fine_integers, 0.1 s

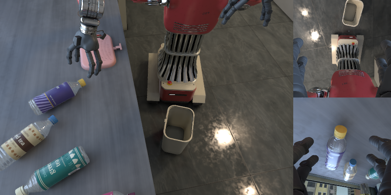R 650 -509 874, 32 -26 -91, 58 81 -2, 94, tips 18 -56 147, 18 54 147, -18 54 147, -18 -54 147. L 537 86 1045, 0 0 -100, 0 -100 0, 126, tips 18 74 147, 18 -74 147, -18 -74 147, -18 74 147. Camera 1195 -260 1479, -56 1 -83, -3 100 3
65041,-50899,87385,8339,26098,-2088,9360,1842,-5596,14697,1842,5365,14668,-1842,5365,14668,-1842,-5363,14668,53706,8612,104479,31416,-5,-21,12610,1842,7401,14657,1842,-7404,14655,-1842,-7405,14655,-1842,7408,14653

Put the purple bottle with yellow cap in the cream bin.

66687,-52868,87436,9829,25162,-2395,9620,1842,-5591,14703,1842,5587,14615,-1842,5587,14615,-1842,-5584,14616,53734,8603,104464,31417,-6,-15,12610,1842,7401,14657,1842,-7404,14655,-1842,-7405,14655,-1842,7408,14653
